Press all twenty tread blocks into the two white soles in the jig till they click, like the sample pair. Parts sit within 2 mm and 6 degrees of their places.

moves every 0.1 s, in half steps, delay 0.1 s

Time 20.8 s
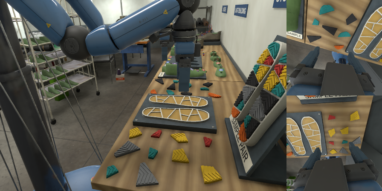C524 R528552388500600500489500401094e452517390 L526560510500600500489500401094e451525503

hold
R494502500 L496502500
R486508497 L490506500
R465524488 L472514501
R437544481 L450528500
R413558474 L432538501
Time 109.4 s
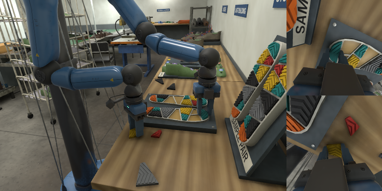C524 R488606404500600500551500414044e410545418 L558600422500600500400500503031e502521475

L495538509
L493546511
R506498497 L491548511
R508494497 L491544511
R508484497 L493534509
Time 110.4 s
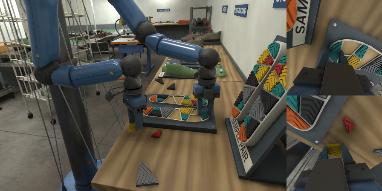C524 R488598404500600500551500414044e410545418 L559600422501600500400501504032e502522476

R500496500
hold
hold
hold
hold
hold
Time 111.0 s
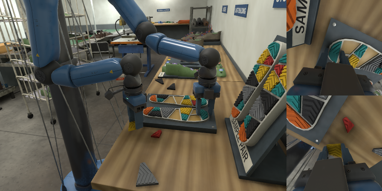C524 R488598404500600500551500414044e410545418 L558599422500600500400500504039e502521475

R506492501 L500492502
R514486503500504500500 L499484508500496500540
R533484507500508500500 L493482529500488500540
R551486511500510500500 L487484555500482500540
R564490514500514500500 L482492588500470500540
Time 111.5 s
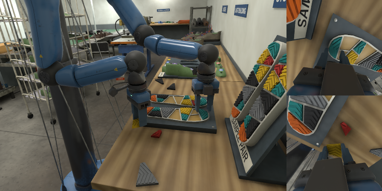C524 R493595405500600500547500412044e414546417 L557596427500600500400500497046e500525478

R570496515500516500500 L477498613500460500540
R572498517500516500500 L474502623500458500527
R572498515500516500500 L472502625500458500500
R572500513500516500500 L472502625500456500500
R570500513500514498500 L472500625502456502500
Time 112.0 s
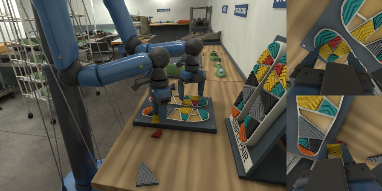C524 R515594410499600500532500405044e437547414 L550595461501600499410500457094e482542503

R570498513500514498500 L472500625502456502500
R572498513500516500500 L472502625502456500500
R572500515500516500500 L472502625502456500500
R572500515500516498500 L474502625500456500500
R568498514500516498500 L473504621500458502500
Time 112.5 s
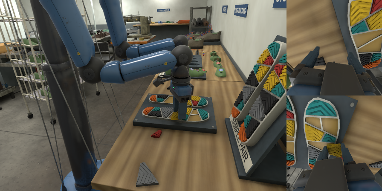C524 R535594414499600500517500401044e456543415 L543595496500600499435500424094e466547517

R561500512500514500500 L474508611502460502500
R553504509500510500500 L479516592502466500500
R543504508500508498500 L483522574502474500500
R529504505500506498500 L489524551502482500500
R516506502500504500500 L493526533502490500500
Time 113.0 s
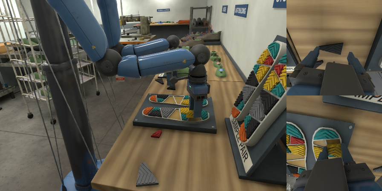C524 R548595416500600500508500400044e467539415 L538599518500600499458499409094e459547519

R506506501 L496520516502494500500
L499514506
R500500500 L500508500500500500500
R500500500 L500504500
hold
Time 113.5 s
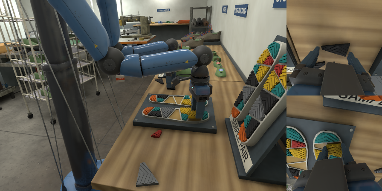C524 R549596417499600500507500400046e470538416 L537604521500600500461500408094e457547519

hold
hold
R500502500
R500506500 L500500498
R498508500 L502504498
R498506500 L502506500
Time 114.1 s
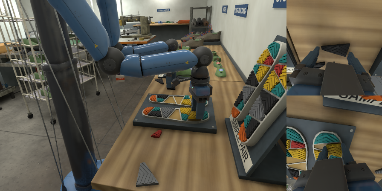C524 R550597417500600500507500400046e470538416 L537604521500600500461500408094e458547519

R498508500 L500506500
R500508500 L500508500
R500506500 L500506500
R500504500 L500504500500500500483
L498502500
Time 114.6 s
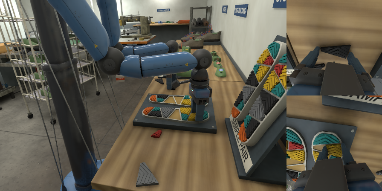C524 R549599417499600500507500400046e470538416 L538606521500600500461500408094e458547519

hold
hold
R500502500
R498512498
R494526497
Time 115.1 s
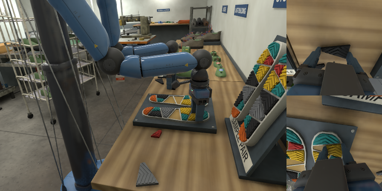C524 R549600417500600500507500400046e470538415 L537606521500600500461500408085e458547519

R491536495 L500500500
R489544495
R489546495 L504498498
R489544495 L506494497
R492532497 L506484497
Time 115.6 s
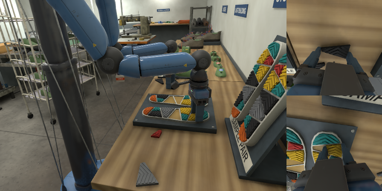C524 R549600417501600500507500400046e470537415 L536605521500600500461500408085e457547519

R496520498 L506474497
R498510500 L504470498
R500502500500500502510 L504470498
R500498500500500502507 L502478500
L500488500
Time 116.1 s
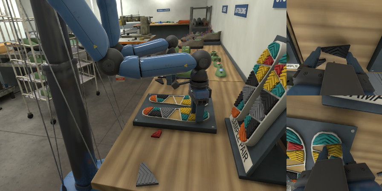C524 R549600416500600500507500400054e469538415 L537598521500600500461500408085e458547519

R500496500
hold
hold
hold
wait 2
R498492500 L499492490
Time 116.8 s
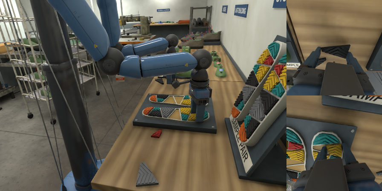C524 R549599416500600500507500400053e470538415 L537598521500600500461500408085e458547519

R496484496500500500540 L498486474
R482482478500500500540 L492484442
R464484457500500500540 L489484411500498500500
R444492435500500500540 L489490387
R430498414500500500530 L488496375
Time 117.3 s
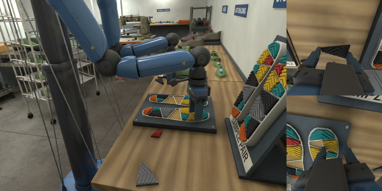C524 R544595410500600500507500400071e462541413 L536594505500600501462501408085e458547519

R425500407 L486500373
R423500409 L486500373
R423502409 L488500373498498500500
R423502407 L488500373
R423500407498498500500 L488500373
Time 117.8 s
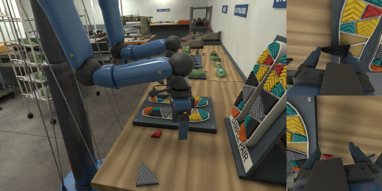C524 R525595387500600501507501400094e448545409 L533594474500600501462501407085e465547514

R423500407 L488500373
R427504411 L488500379498498500500
R432508416 L489500387
R443514429 L491502404
R454522444 L495504424
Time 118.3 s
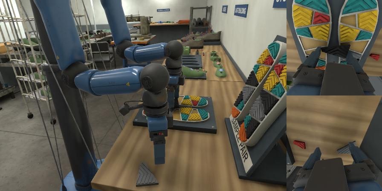C524 R504596362501600500508500400094e439546408 L529594440500600501463501407085e475543498

R470526463 L497506448
R482526478 L497504468
R491520489 L499504486
R498512496 L500504496
R500506500
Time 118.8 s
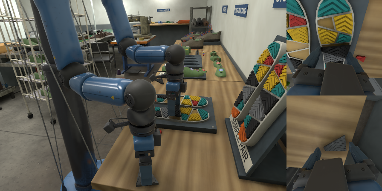C524 R496603353500600500508500400094e438547407 L528596427500600500463500407087e479539490

R500504500
hold
hold
hold
R498504500 L500502500
R498510500 L500506500
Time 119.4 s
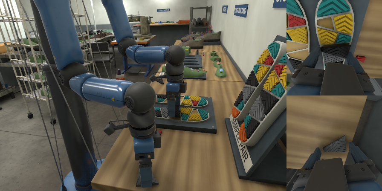C524 R496604353500600500508500400094e437547407 L528596427500600500463500407089e479539490

R500510500 L500508500
R500508500500500500474 L500508500
L500506500
R498502502 L500506500
L500506500
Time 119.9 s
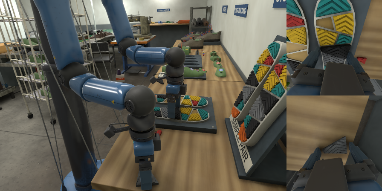C524 R496606353500600500508500400094e437547407 L528598427500600500463500407089e479539490

L500508500
L498514502
L496524504
L497534506
L495540509
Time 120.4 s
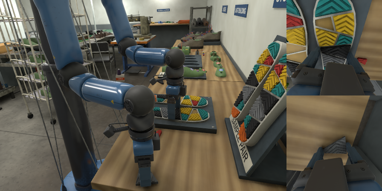C524 R496606353500600500508500400076e437546407 L528600427501600499463500407089e479539490

R504498498 L495540509
R506494497500500502490
R506486497 L497530506
R506474497 L496518504
R504468498 L498508502
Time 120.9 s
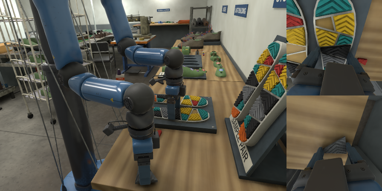C524 R496603353500600500508500400076e437547407 L528600427502600499464499407089e478540490

R502470500 L498502500502500504510
R500480500 L498498500
R500488500
L500498500
L500498500
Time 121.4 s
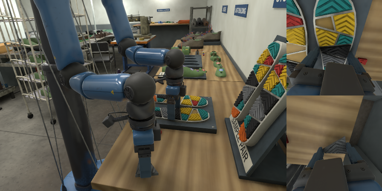C524 R496598353500600500508500400075e438547407 L528600427500600500464500407094e479539490

hold
hold
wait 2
R503492510 L500492502
R506486526500502500500 L499484508500498500500
R518484559500506500500 L497482534500494500500
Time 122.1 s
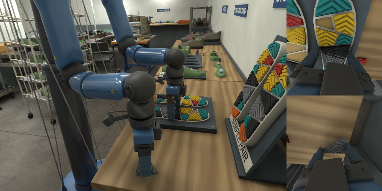C524 R497597354500600500507500400075e437547408 L528598427500600500464500407094e479540490

R527486592502510500500 L496484567500490500500
R533490615502512500500 L494490603500482500500
R536496627500512498500 L490498632500478500500
R537498631500512498500 L490500646500476500500
R538498629502514500500 L490500648502476500500
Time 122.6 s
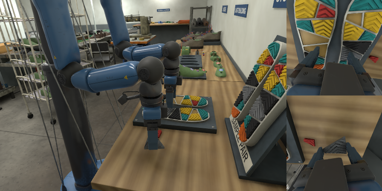C524 R505594383500600499497499400075e432547414 L527595453500600499478499402094e467546510

R538500629504514500500 L492502645502476500500
R538502629502514500500 L492502645502474502500
R538502629502514500500 L492502645502474500500
R540500629502514500500 L492502647502476500500
R538500629502514500500 L492500647502476500500
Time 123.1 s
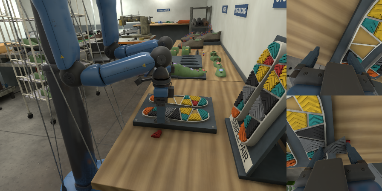C524 R515594418499600499484499401075e438547416 L524595493500600499502499400094e448547522

R538498629502512500500 L492500647502474500500
R538500623502512498500 L491504641502476500500
R537502613502512498500 L492508629502478500500
R531502595502510500500 L494516609502482500500
R524504578502508500500 L496524589504486500500
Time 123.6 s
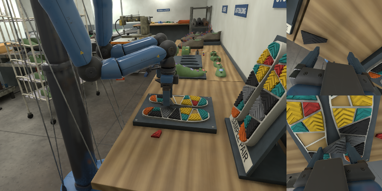C524 R525595451500600499473499404075e452544424 L522596530500600498524498403094e444546517

R517506555502506500500 L498526562504490500500
R509504531502504500500 L498524538502494500500
R505504514 L500520520502496500500
R502504504 L499514506
L500508502
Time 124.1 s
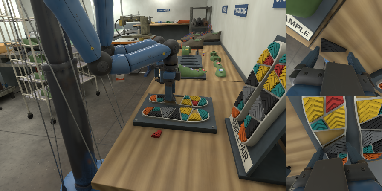C524 R529596462500600500468500405077e456542428 L521603543500600500531500405094e446547516

L500504500
hold
hold
hold
R498502500 L498500500
R498506500 L498502500
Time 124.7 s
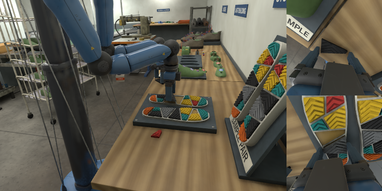C524 R529597462500600500469500405079e456542428 L521604543500600500531500405094e446547516

R498508500 L498504498
R500506500 L500506498
R500506500 L500508500
R500508500 L500508502
R500508500 L500506500
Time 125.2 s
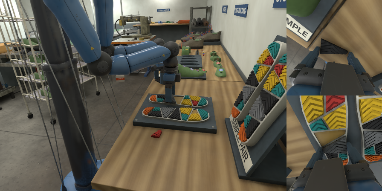C524 R528599462500600500469500405079e456542428 L521606543500600500531500405094e445547515

R500504500 L500504500500500500483
R500502500
L502500500
hold
R500502498
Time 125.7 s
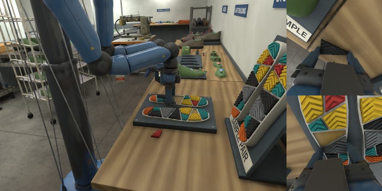C524 R528599462500600500469500405079e456542428 L521606543500600500531500405086e446547516

R498512498
R496522496
R493532495
R491538495
R491538495 L504498500
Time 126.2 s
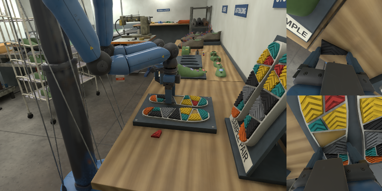C524 R528600462501600500469500405079e456542428 L520606543500600500531500405085e446546516

L504494500
R493528495 L504482500
R496518496 L504472500
R498508498 L504468500
R498500500500502504510 L502470500
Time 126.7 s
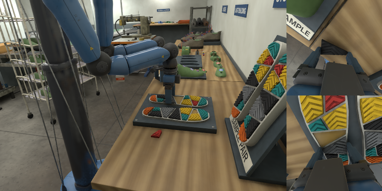C524 R528600462501600500469500405080e456542428 L521602543500600500531500405085e446547516

R500498500500502502507 L502478500
R500498500500500502500 L500488500
hold
hold
hold
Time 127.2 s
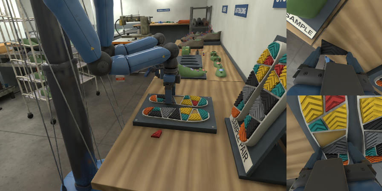C524 R528600462500600500468500405087e456542428 L521598543500600500531500405085e446547516

hold
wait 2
R498492498 L503492490500502500500
R497484494500498500460 L505486473500504500500
R492482475500486500460 L510484439500508500500
R483484449500474500460 L517484404500514500500
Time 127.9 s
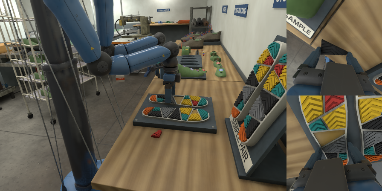C524 R528598461500600500469500405087e456542427 L522596540500600500529500404085e446547516

R474490422500462500500 L521490381498518500500
R468496401500450500460 L524496369498520500500
R465500391500446500472 L523500365498520500500
R465502391500444500500 L523500367498520500500
R465502391498442500500 L523500367498520500500
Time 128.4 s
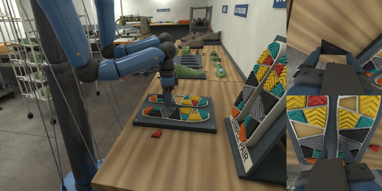C524 R521595439500600501508501400047e444546419 L527594508500600501513501401085e449547520

R465500391498444500500 L523500367498518500500
R468502395498448500500 L524500373498518500500
R471508402498450500500 L523500381498518500500
R474516416498456500500 L519502400498514500500
R478524434498466500500 L514504420498512500500
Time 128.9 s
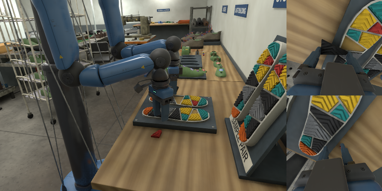C524 R511597408500600501560501420042e432547415 L534595470500600501494501400085e468546511

R486526455498478500500 L511506445498508498500
R491524473498486500500 L507506467498506498500
R497520488498492500500 L504504484
R498514496
R500506498 L500502500
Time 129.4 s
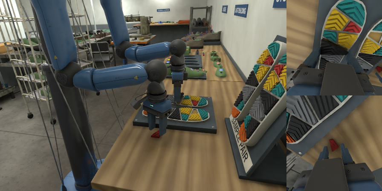C524 R508603399500600500572501431042e430547415 L536596459500600500488500401087e472545507

R500504500
hold
hold
hold
R500504500 L498502500
R500508500 L498506502
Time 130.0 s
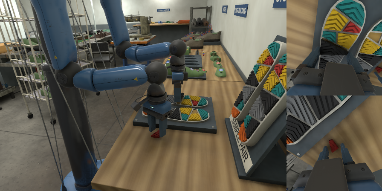C524 R508604398500600500572500431042e430547415 L536596459500600500488500401089e472545507

R500508498 L498506502
R500506498500502500478 L500506500
R500504500 L500508500500502500500
R498502502 L500506500
L500506500500500500500
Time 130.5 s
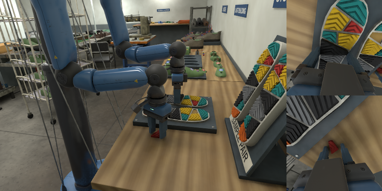C524 R508606398500600500571500430042e430547415 L536599459500600500487500401089e472545507

L500508500
L498514502
L496524504
L497532506
R502500500500500500492 L495538509
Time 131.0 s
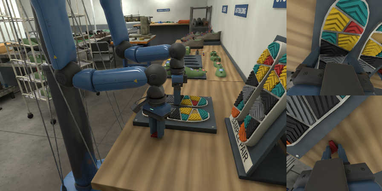C524 R508606398500600500571500430025e430547415 L536600459501600500487500401089e472545507

R504498500 L495540509
R506494499 L495538509
R506484499 L497528506
R506474499 L496518504
R504468502 L498508502
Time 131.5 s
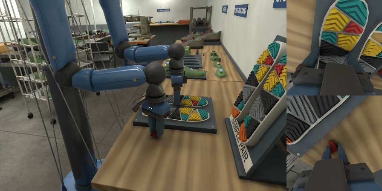C524 R508603398500600500571500430025e430547415 L536600459502600500487500401089e471545508

R504470502500500500504 L498500502500500504510
R502478500 L498498502
R500488500 L500496500
L500496500
R500498500
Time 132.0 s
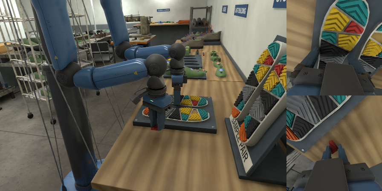C524 R508597398500600500571500430025e430547415 L536600459501600500487500401094e472545508

hold
R500500500
hold
hold
R507494505500498500500 L498486502
R515486511500496500500 L499468508
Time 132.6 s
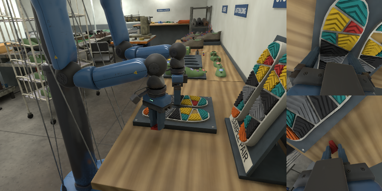C524 R509597399500600500572500430025e431547414 L536598460500600500487500401094e472545507

R537482525500492500500 L501448532
R558486541500486500500 L504436560
R573492551500484500500 L507454594
R580496555500482500500 L508482624
R582498556500482500500 L507496636
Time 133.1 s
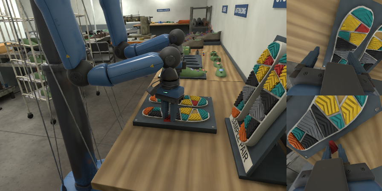C524 R525594410500600500580500440025e446546414 L537586480500600499487499401094e467547514

R582498556500482500500 L507500636
R577500551502484500500 L506502630
R571502547502484498500 L505502620
R560504540500486498500 L504504602
R547504532500490498500 L504506582
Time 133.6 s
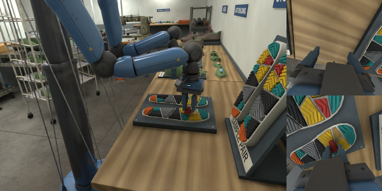C524 R545594424500600499589500454025e466539418 L539586513500600499487499401094e461547519

R532504521502492500500 L502506558
R519504514 L501504536
R511504507500498498500 L500502516
R502504502 L501502506
hold
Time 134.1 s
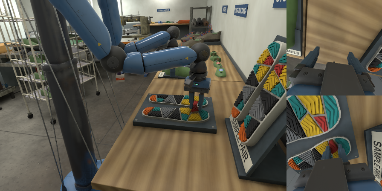C524 R551596427500600500590500457026e471537419 L539588522500600499487499401094e461547519

hold
R500500498
hold
R500500500
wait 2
R500502500
R500504498
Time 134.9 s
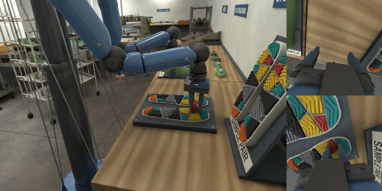C524 R551596427500600500590500457026e471537419 L539588522500600500487500401094e461547519

R500506498
R500508500
R500508500500498500500
R498506500500498500510
R498504500500500500507
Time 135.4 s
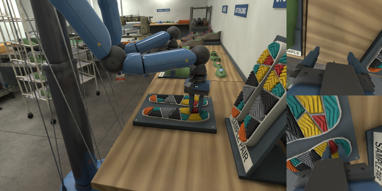C524 R551598427500600500591500458026e471537419 L539588522500600500487500401094e461547519

hold
hold
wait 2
R500500500
R500494500
R500488500500500500480
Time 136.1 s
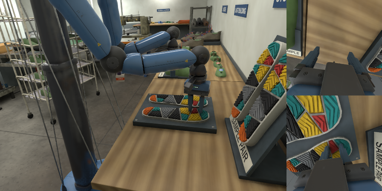C524 R551598427500600500591500458033e471537419 L539588522500600500487500401094e461547519

R500490500
hold
hold
hold
hold
